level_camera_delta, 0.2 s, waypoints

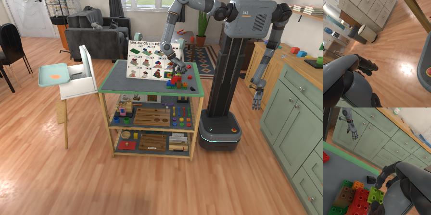R 142 599 1254, 0 100 0, 96 0 -29, 14, tips 18 25 108, 26 67 109, 6 44 66, -13 42 57. L 904 985 1412, 14 97 -20, 53 9 84, 96, tips 17 13 122, 29 -106 123, 6 -107 125, -18 -107 121. Base. Camera 1520, 1 59 81, 100 -2 0

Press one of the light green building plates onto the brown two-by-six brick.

R504513486500497500486t501503499i500495498m500500500r500500500 L500500500i500500500m500500500 B500500500
